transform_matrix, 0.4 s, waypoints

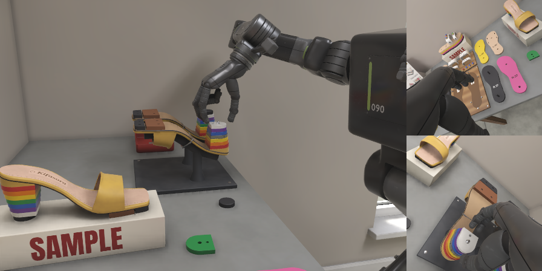R 404 -218 166, 0 0 -100, 99 -12 0, 47, tips 15 15 125, 23 77 126, 6 77 125, -10 40 66, -21 39 59. L 325 264 316, 0 0 -100, -100 0 0, 96, tips 15 12 123, 21 -106 124, 4 -106 125, -13 -107 122, -28 -104 102. Base. Camera 708 534 343, -32 -91 -27, -94 33 1
right matrix: 0.116 0.993 0.003 0.404 0.993 -0.116 -0.001 -0.218 -0.001 0.003 -1.000 0.166; gripper: 0.047; thumb: 0.015 0.015 0.125; index: 0.023 0.077 0.126; middle: 0.006 0.077 0.125; ring: -0.010 0.040 0.066; little: -0.021 0.039 0.059
left matrix: 0.001 -1.000 -0.002 0.325 -1.000 -0.001 -0.001 0.264 0.001 0.002 -1.000 0.316; gripper: 0.096; thumb: 0.015 0.012 0.123; index: 0.021 -0.106 0.124; middle: 0.004 -0.106 0.125; ring: -0.013 -0.107 0.122; little: -0.028 -0.104 0.102
base: 0.000 0.000 0.000

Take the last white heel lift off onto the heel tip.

right matrix: 0.116 0.993 0.002 0.404 0.993 -0.116 -0.002 -0.217 -0.001 0.002 -1.000 0.154; gripper: 0.023; thumb: 0.015 0.022 0.125; index: 0.023 0.070 0.126; middle: 0.006 0.071 0.125
left matrix: 0.001 -1.000 -0.003 0.325 -1.000 -0.001 -0.001 0.265 0.001 0.003 -1.000 0.315
